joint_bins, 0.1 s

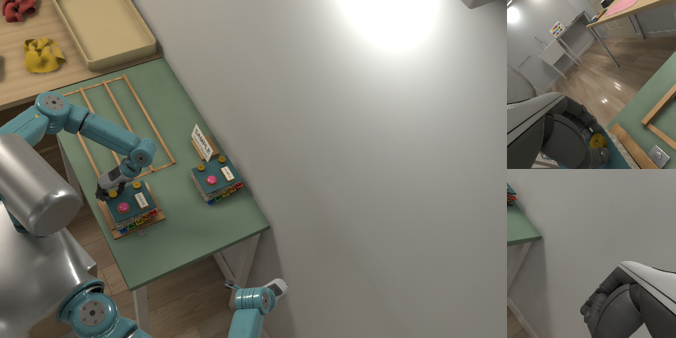R joints 100 83 -111 114 -127 47 -128, 469 -414 173, 1 0 -100, 100 -9 1, 0, tips 21 44 80, 18 48 125, 6 43 74. L joints 80 27 -100 85 100 -101 -141, 387 186 84, 0 0 -100, 93 -36 0, 24, tips 18 -27 125, 24 -65 125, 6 -66 125. Torso joints 333. Base. Camera -103 -664 1665, 47 33 -82, 70 -70 12

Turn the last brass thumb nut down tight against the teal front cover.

128 128 128 128 128 128 128 0 128 128 128 128 128 128 128 128 128 127 130 131 127 131 130 135 65 128 128 128 128 128 128 128 128 128 128 128 128 128
